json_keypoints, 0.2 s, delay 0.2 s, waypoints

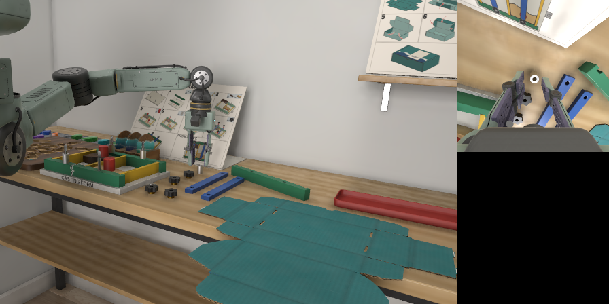R 761 -168 897, 0 -1 -100, 34 -94 1, 33. Base. Camera -202 -747 1173, 87 44 -22, 46 -89 6
{"arm": {"points": [760.6, -166.7, 1017.4, 751.7, -142.7, 897.2, 769.6, -192.5, 897.6]}, "base": [0.0, 0.0, 0.000]}

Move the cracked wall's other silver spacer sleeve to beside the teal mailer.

{"arm": {"points": [711.4, -116.9, 1082.6, 702.3, -92.8, 962.4, 720.1, -142.6, 962.7]}, "base": [-0.4, 0.4, 0.000]}
